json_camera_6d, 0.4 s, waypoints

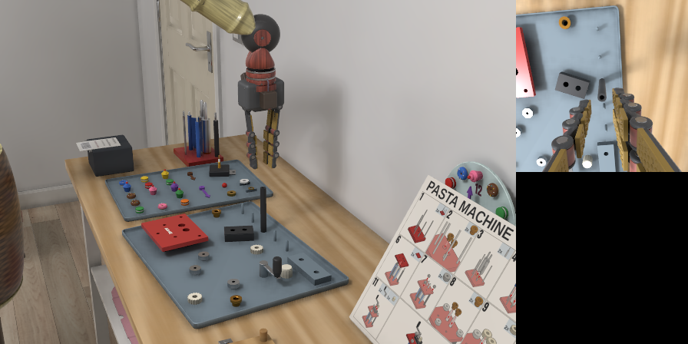R 8 -31 1593, 1 93 38, 91 -17 39, 26. Base. Camera 745, -1 -93 -37
{"arm": {"position": [0.008, -0.031, 1.593], "rotation": [-0.424, -0.336, 0.841, 0.906, -0.168, 0.389], "gripper": 0.026}, "base": [0.000, 0.000, 0.000]}

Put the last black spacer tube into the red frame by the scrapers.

{"arm": {"position": [0.011, -0.003, 1.596], "rotation": [-0.425, -0.329, 0.843, 0.905, -0.170, 0.389], "gripper": 0.026}, "base": [0.000, 0.000, 0.000]}
